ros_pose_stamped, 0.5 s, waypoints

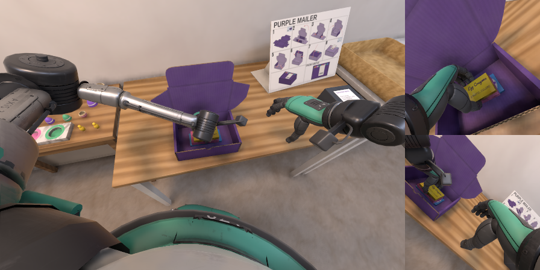R 411 -144 178, 14 9 -99, 79 59 17, 80, tips 15 -1 124, 21 94 126, 4 94 125, -12 95 122, -28 96 107. L 425 86 50, 1 1 -100, -93 -36 -2, 54, tips 14 -11 124, 21 -79 125, 4 -79 126, -12 -79 122, -28 -76 109. Base. Head 13 52. Camera 111 16 536, 52 13 -84, 22 -98 -2
right_pose: {position: {x: 0.4114, y: -0.1443, z: 0.1782}, orientation: {x: 0.448, y: 0.890, z: 0.073, w: 0.045}}
right_gripper: {position: 0.0796}
right_thumb: {thumb_x: 0.0153, thumb_y: -0.0006, thumb_z: 0.1245}
right_index: {index_x: 0.0208, index_y: 0.0938, index_z: 0.1256}
right_middle: {middle_x: 0.0037, middle_y: 0.0941, middle_z: 0.1254}
right_ring: {ring_x: -0.0122, ring_y: 0.0948, ring_z: 0.1220}
right_little: {little_x: -0.0275, little_y: 0.0956, little_z: 0.1066}
left_pose: {position: {x: 0.4246, y: 0.0864, z: 0.0496}, orientation: {x: -0.825, y: 0.565, z: -0.004, w: 0.008}}
left_gripper: {position: 0.0537}
left_thumb: {thumb_x: 0.0141, thumb_y: -0.0106, thumb_z: 0.1244}
left_index: {index_x: 0.0209, index_y: -0.0794, index_z: 0.1254}
left_middle: {middle_x: 0.0041, middle_y: -0.0794, middle_z: 0.1256}
left_ring: {ring_x: -0.0124, ring_y: -0.0793, ring_z: 0.1217}
left_little: {little_x: -0.0275, little_y: -0.0759, little_z: 0.1094}
base: {forward: 0.0000, left: 0.0000, turn_left: 0.000}
head: {pan: 0.222, tilt: 0.916}

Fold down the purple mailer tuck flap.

right_pose: {position: {x: 0.4116, y: -0.1440, z: 0.1784}, orientation: {x: 0.448, y: 0.890, z: 0.073, w: 0.045}}
right_gripper: {position: 0.0800}
right_thumb: {thumb_x: 0.0154, thumb_y: -0.0005, thumb_z: 0.1245}
right_index: {index_x: 0.0207, index_y: 0.0938, index_z: 0.1256}
right_middle: {middle_x: 0.0038, middle_y: 0.0943, middle_z: 0.1254}
right_ring: {ring_x: -0.0121, ring_y: 0.0950, ring_z: 0.1220}
right_little: {little_x: -0.0274, little_y: 0.0960, little_z: 0.1072}
left_pose: {position: {x: 0.4248, y: 0.0861, z: 0.0494}, orientation: {x: -0.825, y: 0.565, z: -0.004, w: 0.008}}
left_gripper: {position: 0.0799}
left_thumb: {thumb_x: 0.0151, thumb_y: 0.0012, thumb_z: 0.1245}
left_index: {index_x: 0.0209, index_y: -0.0940, index_z: 0.1254}
left_middle: {middle_x: 0.0041, middle_y: -0.0941, middle_z: 0.1256}
left_ring: {ring_x: -0.0124, ring_y: -0.0945, ring_z: 0.1217}
left_little: {little_x: -0.0273, little_y: -0.0940, little_z: 0.1069}
base: {forward: 0.0000, left: 0.0001, turn_left: 0.000}
